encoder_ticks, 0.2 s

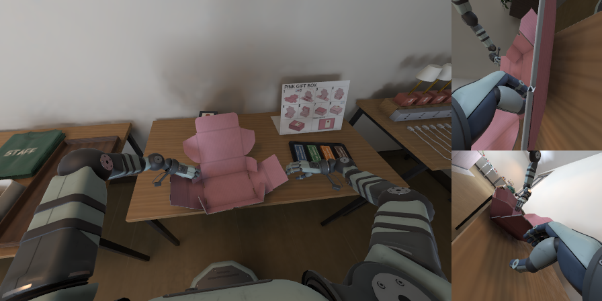R joints 66 59 62 48 -35 -74 -96, 485 -366 878, 14 49 -86, 22 83 51, 50, tips 12 8 104, 18 71 105, 3 70 105, -10 71 102. L joints 97 12 6 67 -49 -27 -107, 544 92 860, 34 -27 -90, 39 91 -13, 0, tips 14 -31 104, 17 -41 104, 5 -41 105, -10 -45 100. Torso joints 787. Base. Camera 130 -11 1517, 64 -7 -76, -11 -99 0
2803,2719,2750,2596,1648,1203,954,50,12,8,104,18,71,105,3,70,105,-10,71,102,3146,2189,2113,2811,1485,1738,830,0,14,-31,104,17,-41,104,5,-41,105,-10,-45,100,787,0,0,2048

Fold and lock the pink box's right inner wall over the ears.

2756,2680,2826,2568,1663,1192,949,53,12,6,104,18,72,105,3,72,105,-10,73,102,3162,2177,2105,2848,1510,1770,844,0,14,-59,90,16,-25,94,5,-32,100,-10,-46,101,787,0,0,2048
